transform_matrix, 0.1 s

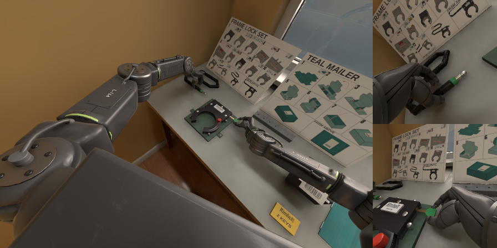R 560 -51 808, 32 69 -65, 90 -43 -1, 9, tips 13 24 104, 13 55 105, 6 38 53, -8 36 47, -18 35 43. L 716 225 815, 0 0 -100, -93 38 0, 31, tips 12 -17 104, 19 -61 105, 5 -61 105, -8 -34 56, -18 -33 50. Base. Camera 119 28 1368, 49 22 -84, 40 -91 0
right matrix: 0.287 0.904 0.317 0.560 0.585 -0.428 0.689 -0.051 0.758 -0.012 -0.652 0.808; gripper: 0.009; thumb: 0.013 0.024 0.104; index: 0.013 0.055 0.105; middle: 0.006 0.038 0.053; ring: -0.008 0.036 0.047; little: -0.018 0.035 0.043
left matrix: -0.377 -0.926 0.000 0.716 -0.926 0.377 0.002 0.225 -0.002 0.001 -1.000 0.815; gripper: 0.031; thumb: 0.012 -0.017 0.104; index: 0.019 -0.061 0.105; middle: 0.005 -0.061 0.105; ring: -0.008 -0.034 0.056; little: -0.018 -0.033 0.050
base: 0.000 0.000 0.000

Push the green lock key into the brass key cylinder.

right matrix: 0.289 0.902 0.320 0.565 0.588 -0.431 0.685 -0.053 0.756 -0.010 -0.654 0.807; gripper: 0.000; thumb: 0.014 0.038 0.099; index: 0.015 0.041 0.101; ring: -0.008 0.035 0.047; little: -0.018 0.035 0.042
left matrix: -0.377 -0.926 0.000 0.716 -0.926 0.377 0.002 0.224 -0.002 0.001 -1.000 0.815; thumb: 0.012 -0.017 0.105; middle: 0.005 -0.061 0.106; ring: -0.008 -0.034 0.055
